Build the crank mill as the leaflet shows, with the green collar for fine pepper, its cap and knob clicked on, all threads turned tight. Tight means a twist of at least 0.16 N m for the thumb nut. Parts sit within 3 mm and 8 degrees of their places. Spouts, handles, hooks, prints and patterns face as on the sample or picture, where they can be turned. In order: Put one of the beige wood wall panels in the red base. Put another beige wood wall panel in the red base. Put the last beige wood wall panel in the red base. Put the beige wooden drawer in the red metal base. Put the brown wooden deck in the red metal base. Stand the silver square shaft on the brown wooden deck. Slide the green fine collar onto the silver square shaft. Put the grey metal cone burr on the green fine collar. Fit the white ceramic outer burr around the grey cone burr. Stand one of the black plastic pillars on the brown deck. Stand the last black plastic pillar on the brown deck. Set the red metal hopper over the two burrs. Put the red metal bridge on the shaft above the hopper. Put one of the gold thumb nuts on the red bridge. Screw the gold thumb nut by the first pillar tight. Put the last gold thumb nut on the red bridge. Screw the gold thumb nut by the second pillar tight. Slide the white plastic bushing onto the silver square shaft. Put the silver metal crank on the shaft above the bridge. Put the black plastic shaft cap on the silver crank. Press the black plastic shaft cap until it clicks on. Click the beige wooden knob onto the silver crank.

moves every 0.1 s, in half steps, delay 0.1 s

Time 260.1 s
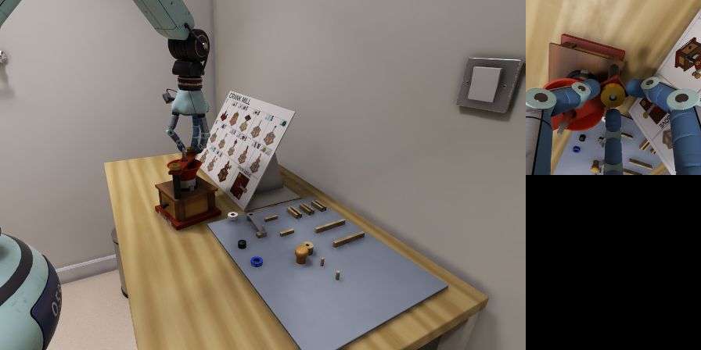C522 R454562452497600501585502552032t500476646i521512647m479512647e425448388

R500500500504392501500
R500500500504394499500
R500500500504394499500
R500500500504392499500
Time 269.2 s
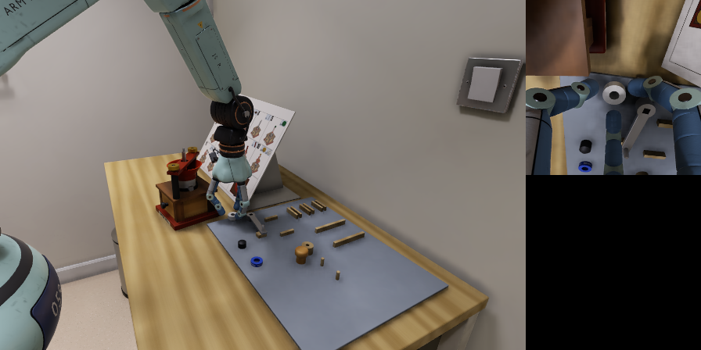C522 R483596425500600500599500515035t500475647i523513646m478513646e448463387

hold
hold
hold
Rt500505500i496498500m503498500
hold
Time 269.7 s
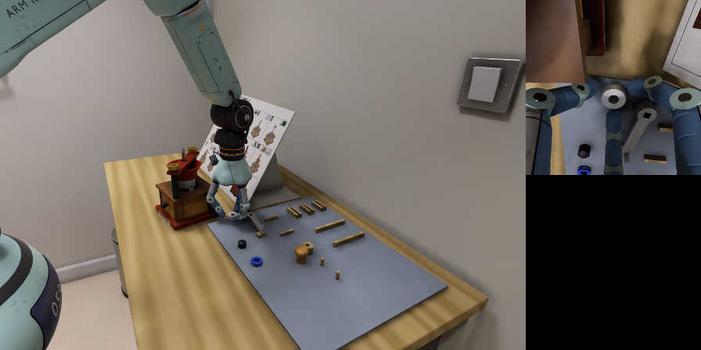C522 R483597425500600500599500515035t500475647i523512646m478513646e448464388

Rt500505500m503498500
Rt500505500i496498500m503498500
Rt500505500m503498500
Rt500505500i496498500m504498500
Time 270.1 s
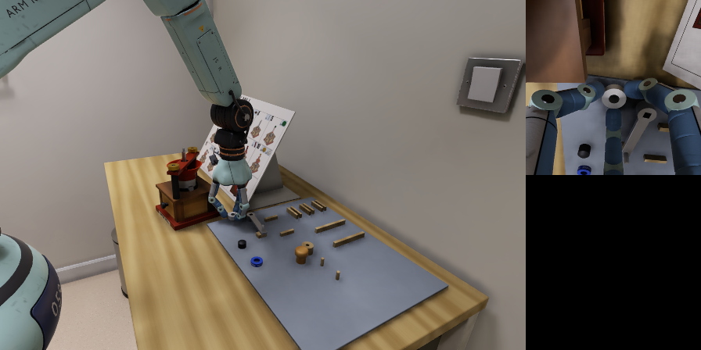C522 R483597425500600500599500515025t500481647i518510646m481511646e448464388

Rt500501500i499500500m501499500
Rt500505497i493496497m507495497
Rt500510495i487493493m513492493
Rt500513493i484491491m516490491
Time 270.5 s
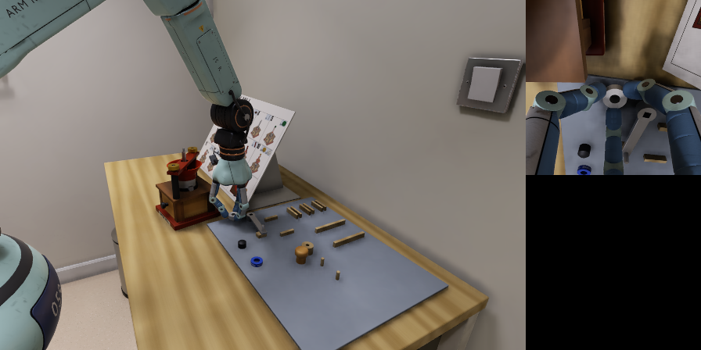C522 R483597425500600500599500514022t500483647i517510646m482510647e448464388

hold
hold
R500484500m516491491
R500466500t500510495
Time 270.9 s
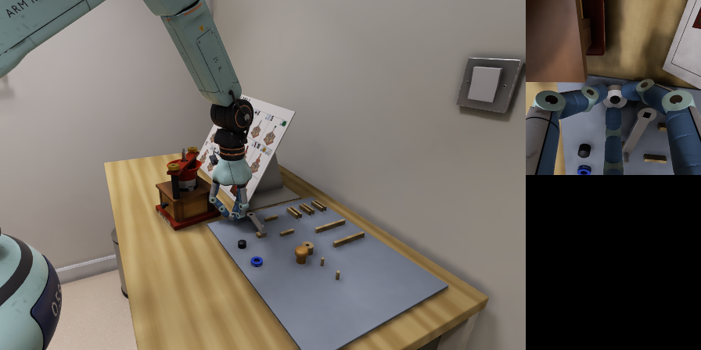C522 R483597425500600500599500514018t500485645i515509645m484510646e448464388

R499442498t500509496
R498420501
R487406504
R473402508
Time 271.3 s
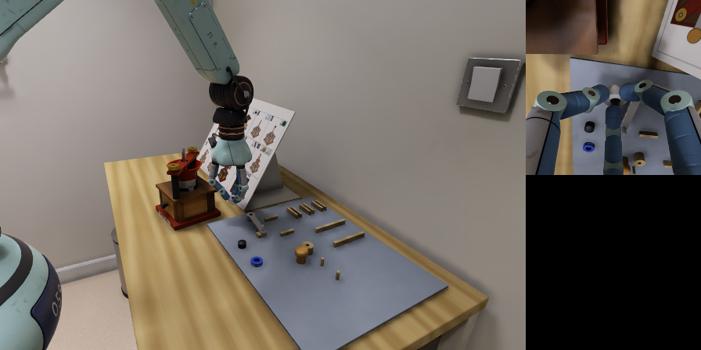C522 R482583425500600500599500515016t500487645i514507644m484509646e444456383

R458404514498500499500i487494494m515491491
R447410519
R438416522
R431422521
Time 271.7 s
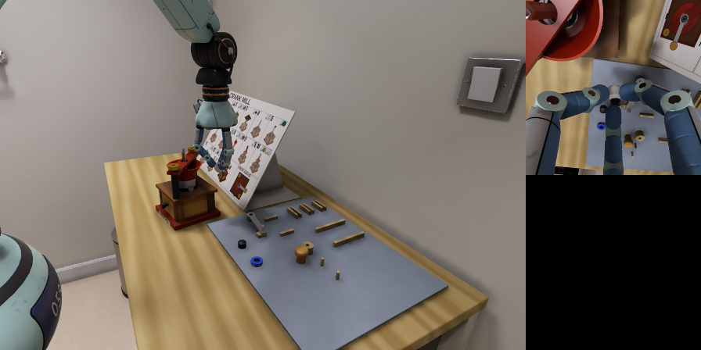C522 R473562428501600499599499514016t500487645i514508645m484509646e433444377

R427432522498500499500
R426444525
R436468522
R449492518500502500500t500508496i487495494
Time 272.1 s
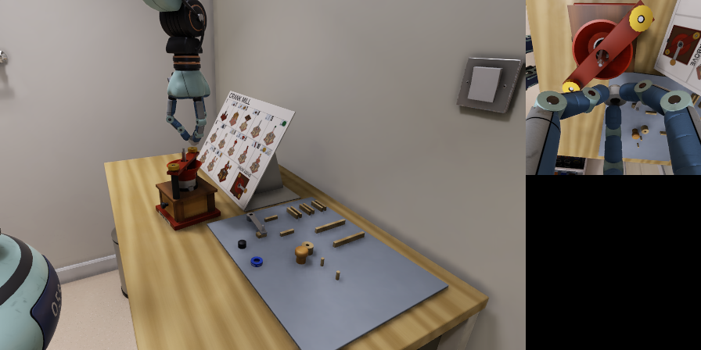C522 R457549433503600499599498515016t500487645i514508645m484509646e421437372

R470510511
R489518505
R498514501
R500506500
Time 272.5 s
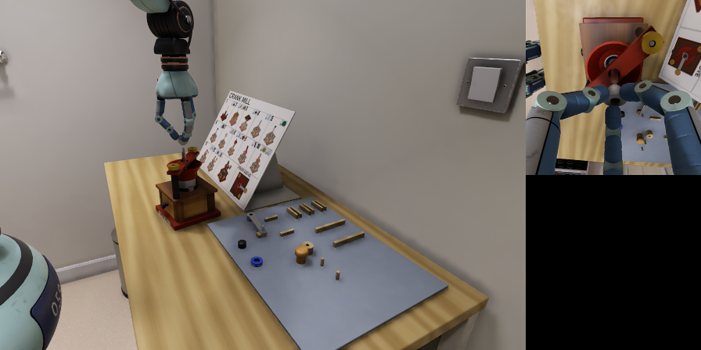C522 R451551436503600499599498514016t500487645i514508645m484509646e419436373

hold
Ri487495494m516491490
R500500500498500499500
R499502502490500493500
R497504503481500485500
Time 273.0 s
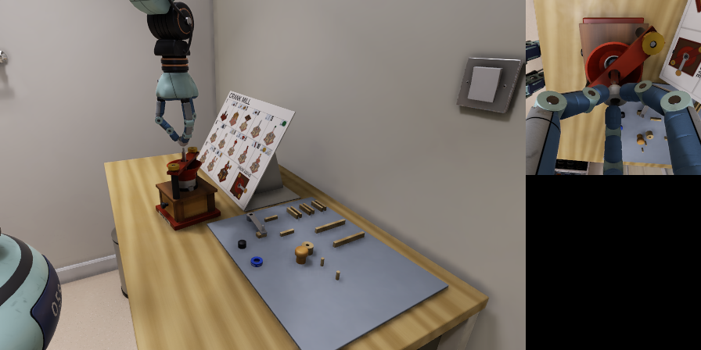C522 R451551435503600498599497514016t500487645i514508645m484509646e419437373

R495506505478500479500
R495504505475502478500
R495504505475502478500
R497506505478502481500t500507497m517491490
